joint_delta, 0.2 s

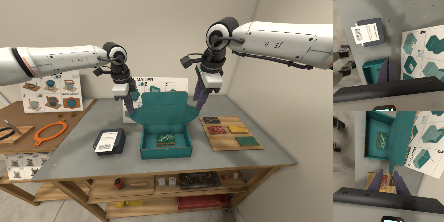R joints 114 17 -100 73 -80 81 -46, 592 -64 256, 30 6 -95, 93 19 31, 40. L joints 112 36 -108 79 -79 84 -38, 574 238 193, 15 3 -99, 97 19 15, 2. Torso joints 389. Base. Head 8 36. Camera 156 11 514, 80 11 -58, 13 -99 0

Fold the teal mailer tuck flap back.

R500487501495500501508500 L524551486635430451591498 B500500500
